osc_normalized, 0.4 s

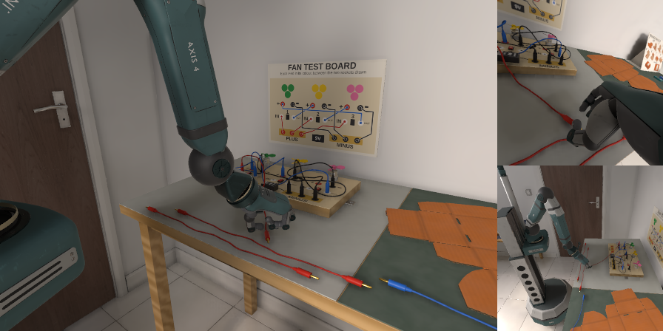R 440 -267 25, 31 15 -94, 45 -89 0, 10, tips 18 29 106, 17 65 108, 7 43 74. Base. Camera -124 -415 364, 90 30 -31, 31 -95 -3

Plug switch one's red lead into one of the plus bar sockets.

[0.069, 0.042, -0.115, -0.002, 0.002, 0.046, 1.00, 0.000, 0.043, -0.016, 0.006, -0.040, -0.014, 0.000, 0.002, -0.006, 0.000, 0.000, 0.000]
